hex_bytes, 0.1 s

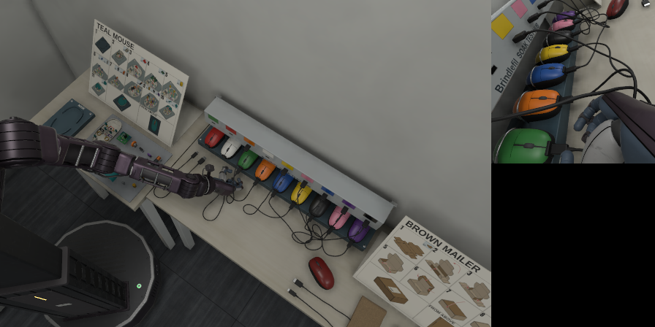R -11 1237 555, 40 44 81, 70 42 -57, 16, tips 14 20 91, 14 60 91, 6 36 63, -8 34 56, -18 32 49. Base. Camera 1293, 2 90 43, 100 -2 0

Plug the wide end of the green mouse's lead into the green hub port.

7E37AF7F379F6D8723CEC8008008008008008008008008008008008007FD80680C800800800
